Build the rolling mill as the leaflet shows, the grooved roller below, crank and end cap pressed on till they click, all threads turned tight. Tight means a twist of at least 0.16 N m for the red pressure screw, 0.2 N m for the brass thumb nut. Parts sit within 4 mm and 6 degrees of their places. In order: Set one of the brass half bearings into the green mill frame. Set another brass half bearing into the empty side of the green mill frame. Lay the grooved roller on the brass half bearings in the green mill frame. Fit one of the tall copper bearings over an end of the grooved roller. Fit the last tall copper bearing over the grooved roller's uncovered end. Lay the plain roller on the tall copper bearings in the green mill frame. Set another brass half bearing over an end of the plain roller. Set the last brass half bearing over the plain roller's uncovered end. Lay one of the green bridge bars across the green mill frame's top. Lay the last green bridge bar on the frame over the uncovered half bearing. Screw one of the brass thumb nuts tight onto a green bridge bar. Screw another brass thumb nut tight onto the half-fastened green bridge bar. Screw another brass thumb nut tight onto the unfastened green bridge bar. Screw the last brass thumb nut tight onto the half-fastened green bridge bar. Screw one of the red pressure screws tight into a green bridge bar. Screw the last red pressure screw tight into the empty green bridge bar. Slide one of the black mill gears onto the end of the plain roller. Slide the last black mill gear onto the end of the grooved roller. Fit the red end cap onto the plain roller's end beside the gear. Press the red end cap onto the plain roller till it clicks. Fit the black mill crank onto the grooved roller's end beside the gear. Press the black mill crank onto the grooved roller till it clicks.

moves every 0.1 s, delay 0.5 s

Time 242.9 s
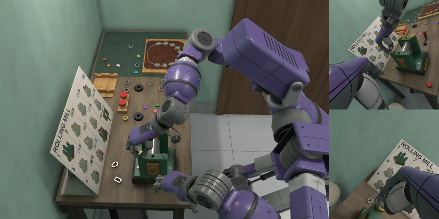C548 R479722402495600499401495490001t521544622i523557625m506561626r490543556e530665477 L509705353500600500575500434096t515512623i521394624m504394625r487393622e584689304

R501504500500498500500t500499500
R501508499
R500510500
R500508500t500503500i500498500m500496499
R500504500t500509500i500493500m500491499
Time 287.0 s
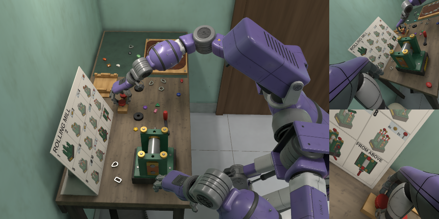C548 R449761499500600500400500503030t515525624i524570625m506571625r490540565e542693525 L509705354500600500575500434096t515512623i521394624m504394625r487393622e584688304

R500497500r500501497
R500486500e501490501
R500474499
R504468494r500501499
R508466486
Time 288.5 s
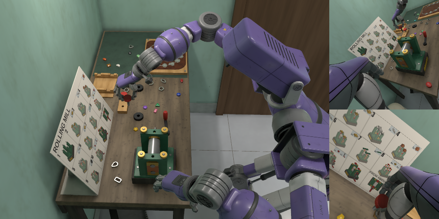C548 R460735481500600500400500503028t515526624i523568625m506569625r490543556e544677525 L509705354500600500575500434096t515512623i521394624m504394625r487393622e584688304

R530481448e492480468
R527488454e493483469
R519497467e494490476
R512504479
R505505491
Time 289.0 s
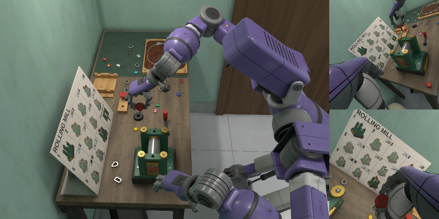C548 R477718451499600500400499503028t515526624i523568625m506569625r490543556e541665516 L509705354500600500575500434096t515512623i521394624m504394625r487393622e584688304

R502502497
hold
R500500500
hold
R500502500499500500500
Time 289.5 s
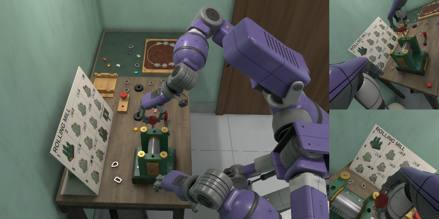C548 R489713431500600500400500503028t515526624i523568625m506569625r490543556e538659502 L509705353500600500575500434096t515512623i521394624m504394625r487393622e584688304

R501504500498500500500
R501506501
R500506501
R500506500
R500506500
R500506500
R500506500
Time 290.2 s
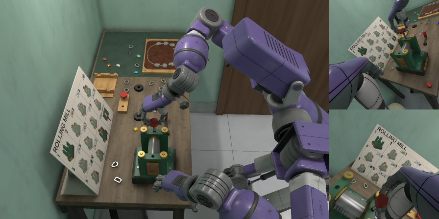C548 R489714430500600499400500503028t515526624i523568625m506569625r490543556e537659502 L509705353500600500575500434096t515512623i521394624m504394625r487393622e584688304

R500505500
R500504500
hold
R500502500500500500500
R500500500
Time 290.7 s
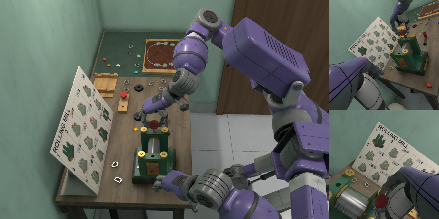C548 R490718430500600498400500503028t515526624i523568625m506569625r490543556e537661503 L509705353500600500575500434096t515512623i521394624m504394625r487393622e584688304

hold
hold
hold
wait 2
Rt501508498i500497499m500497499
R500500500501500500500t500501500i500499500m500499500
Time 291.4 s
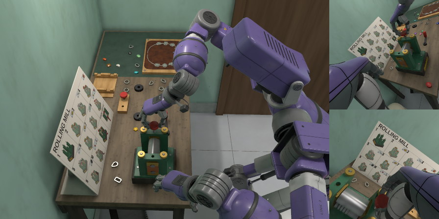C548 R490719430500600498400500503028t515525624i523568625m506569624r490543556e537662503 L509705354500600500575500434096t515512623i521394624m504394625r487393622e584688304

Rt500499500i500501500m500501500
R501500500501500499500t500498500i500502500m500502500
R508501501501500499500t500498500i500502500m500502500
R515501504t500497500i500502500m500502500
R514501514t500495500i499503500m500503500r500499503
R513501522i499499499m500500499r500499505
R527501519i498493499r500499506
R540501507i498489499m500499500r500499506
R526501488i499486499r500499505e496503495
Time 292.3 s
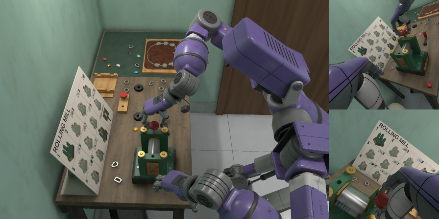C548 R491719430500600500400500503037t515523624i524575625m506575625r490543556e537661502 L509705353500600500575500434096t515512623i521394624m504394625r487393622e584688304

R501500476i500493500e487507480
R490501468i501500500e485503469
R489500466i501503501r500500501
R470501473i501505501m502510503
R453504490m502512503
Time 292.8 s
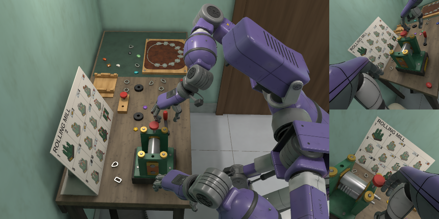C548 R504719437500600500400500503043t515518624i523576625m506576625r490541563e541661511 L509705354500600500575500434096t515512623i521394624m504394625r487393622e584688304

R471504512m502514504
R504502525e508499523
R516499532m500499500e514495533
R513499533m499496499e514500534
R525501525i498493499m498490498e512500526
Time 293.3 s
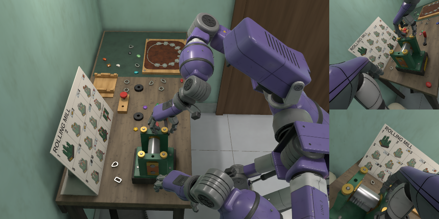C548 R495718422500600500400500503039t515518624i524575625m506569623r490541566e534662497 L509705353500600500575500434096t515512623i521394624m504394625r487393622e584688304

R539501509i497486499m499496499e508495511
R527500489i499483499m500499500e500493494
R501500476
R490501468i501500500
R489501467i501504501
